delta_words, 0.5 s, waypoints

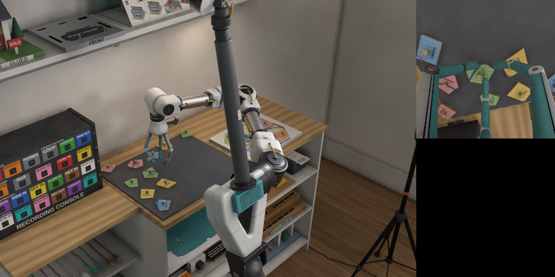R -205 1250 1827, -1 100 0, -4 0 -100, 33, tips 0 -23 199, 19 12 199, -20 11 199. Base. Camera 1332, 0 53 85, 100 0 0

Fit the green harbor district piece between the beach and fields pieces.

R left 26 down 7 cw 46 open 1t500500500i500500500m500500500 B500500500
